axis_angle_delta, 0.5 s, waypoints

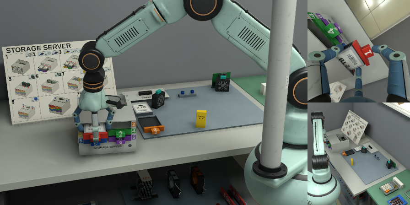R 429 423 121, 5 -2 -100, 2 100 -2, 79, tips 0 -50 147, 39 22 146, -42 24 147. Base. Camera -543 1053 763, 67 -61 -43, -66 -75 2

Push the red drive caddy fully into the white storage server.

position: 0.0 0.0 0.0; rotation: -0.66 -0.75 0.01 0.1; gripper: 9.6; thumb: 0.0 -0.6 0.0; index: 1.0 0.6 0.0; middle: -0.7 0.4 0.0
base: 0.0 0.0 0.0
